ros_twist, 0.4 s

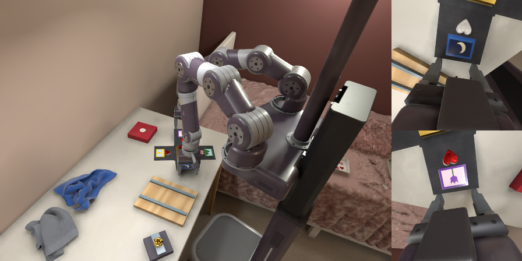R 527 -121 803, -1 -1 -100, 73 68 -1, 68. L 307 116 802, 0 1 -100, -73 -68 0, 68. Base. Camera -119 751 1676, 42 -65 -63, -80 -60 9

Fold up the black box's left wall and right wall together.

right_twist: {linear: {x: -0.017, y: 0.039, z: 0.062}, angular: {x: 0.00, y: 0.00, z: 0.06}}
right_gripper: {position: 0.068}
left_twist: {linear: {x: 0.025, y: -0.030, z: 0.068}, angular: {x: 0.00, y: 0.00, z: 0.06}}
left_gripper: {position: 0.068}
cmd_vel: {linear: {x: 0.000, y: 0.000}, angular: {z: 0.000}}
